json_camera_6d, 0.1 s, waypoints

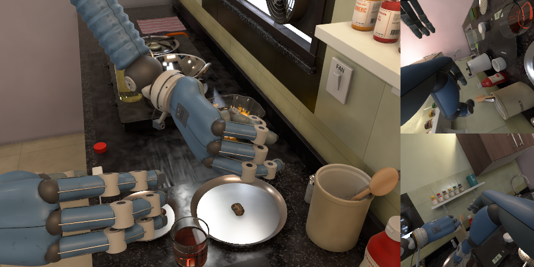R -138 75 570, 63 -11 77, 77 -1 -64, 154, tips 26 -17 196, 37 167 199, 7 168 200, -22 168 194. L 141 32 718, 97 20 11, 2 -56 83, 36, tips 28 -32 188, 28 -119 190, 11 -70 120, -19 -64 106. Camera 702, -1 -82 -57
{"right": {"position": [-0.138, 0.075, 0.570], "rotation": [-0.080, -0.994, -0.080, 0.772, -0.011, -0.636], "gripper": 0.154, "thumb": [0.026, -0.017, 0.196], "index": [0.037, 0.167, 0.199], "middle": [0.007, 0.168, 0.200], "ring": [-0.022, 0.168, 0.194]}, "left": {"position": [0.141, 0.032, 0.718], "rotation": [-0.228, 0.802, 0.552, 0.022, -0.563, 0.826], "gripper": 0.036, "thumb": [0.028, -0.032, 0.188], "index": [0.028, -0.119, 0.190], "middle": [0.011, -0.070, 0.120], "ring": [-0.019, -0.064, 0.106]}}

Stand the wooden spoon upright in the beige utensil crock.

{"done": true}
